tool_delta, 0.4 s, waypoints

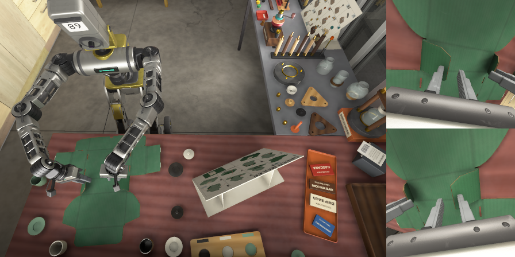R -537 945 219, 36 93 -4, -93 35 -9, 30. L -402 946 230, -35 93 -9, -94 -35 -5, 30. Base. Camera 1014, -2 89 46, 100 3 0

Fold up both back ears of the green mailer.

R497500546495500500500 L496501546505500500500 B500500500
